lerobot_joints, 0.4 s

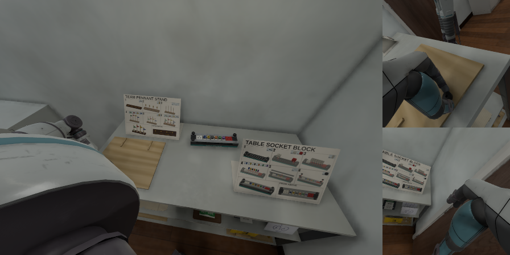R joints -56 51 129 138 117 -101 15, 151 -499 588, 0 0 -100, 100 0 0, 119, tips 21 -14 152, 30 130 154, 6 130 154. L joints -40 57 42 76 103 -96 -130, 151 778 29, 0 -2 -100, 2 100 -2, 8, tips 21 -38 153, 23 -77 155, 9 -55 92. Torso joints 548. Base. Head 34 44. Camera 123 45 731, 59 40 -70, 56 -83 0
{"right_j1.pos": -56.2, "right_j2.pos": 51.2, "right_j3.pos": 129.3, "right_j4.pos": 138.2, "right_j5.pos": 117.1, "right_j6.pos": -100.7, "right_j7.pos": 15.2, "right_grip.pos": 100, "right_thumb_x.pos": 21.3, "right_thumb_y.pos": -13.7, "right_thumb_z.pos": 151.9, "right_index_x.pos": 29.9, "right_index_y.pos": 129.7, "right_index_z.pos": 153.6, "right_middle_x.pos": 5.8, "right_middle_y.pos": 130.3, "right_middle_z.pos": 154.5, "left_j1.pos": -39.6, "left_j2.pos": 57.4, "left_j3.pos": 42.0, "left_j4.pos": 76.2, "left_j5.pos": 103.3, "left_j6.pos": -96.2, "left_j7.pos": -129.6, "left_grip.pos": 7, "left_thumb_x.pos": 21.5, "left_thumb_y.pos": -37.8, "left_thumb_z.pos": 152.9, "left_index_x.pos": 23.4, "left_index_y.pos": -77.4, "left_index_z.pos": 154.8, "left_middle_x.pos": 8.9, "left_middle_y.pos": -54.6, "left_middle_z.pos": 91.7, "t1.pos": 547.9, "forward.pos": 0.0, "left.pos": 0.0, "turn_left.pos": 0.0, "pan.pos": 34.3, "tilt.pos": 44.2}

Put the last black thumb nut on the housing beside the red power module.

{"right_j1.pos": -56.2, "right_j2.pos": 51.1, "right_j3.pos": 129.2, "right_j4.pos": 138.1, "right_j5.pos": 117.0, "right_j6.pos": -100.7, "right_j7.pos": 15.0, "right_grip.pos": 100, "right_thumb_x.pos": 21.2, "right_thumb_y.pos": -13.5, "right_thumb_z.pos": 151.9, "right_index_x.pos": 30.0, "right_index_y.pos": 129.5, "right_index_z.pos": 153.6, "right_middle_x.pos": 5.7, "right_middle_y.pos": 130.2, "right_middle_z.pos": 154.5, "left_j1.pos": -41.7, "left_j2.pos": 57.1, "left_j3.pos": 46.2, "left_j4.pos": 79.3, "left_j5.pos": 103.5, "left_j6.pos": -98.0, "left_j7.pos": -127.0, "left_grip.pos": 0, "left_thumb_x.pos": 22.5, "left_thumb_y.pos": -47.6, "left_thumb_z.pos": 150.5, "left_index_x.pos": 25.4, "left_index_y.pos": -66.6, "left_index_z.pos": 152.1, "left_middle_x.pos": 8.9, "left_middle_y.pos": -54.1, "left_middle_z.pos": 85.0, "t1.pos": 547.9, "forward.pos": 0.0, "left.pos": 0.0, "turn_left.pos": 0.0, "pan.pos": 34.2, "tilt.pos": 44.2}
